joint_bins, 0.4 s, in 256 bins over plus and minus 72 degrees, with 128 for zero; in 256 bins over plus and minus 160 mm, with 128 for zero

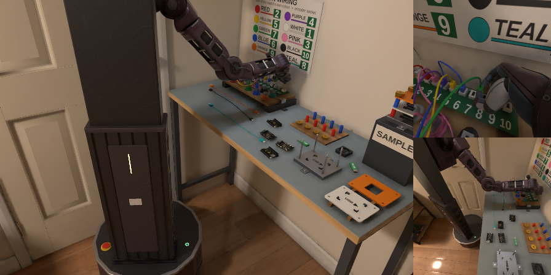R joints 0 36 55 61 54 -54 2, 355 -624 881, 51 29 -81, 49 -87 -1, 3, tips 16 27 91, 15 48 92, 6 38 52, -9 36 46, -19 35 43. Torso joints 767. Base. Camera -1058 -228 1446, 85 -4 -53, -4 -100 1

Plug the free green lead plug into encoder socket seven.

129 127 130 124 136 131 117 0 128 128 128 128 128 128 128 128 128 128 128 128 128 128 128 128 128 128 128
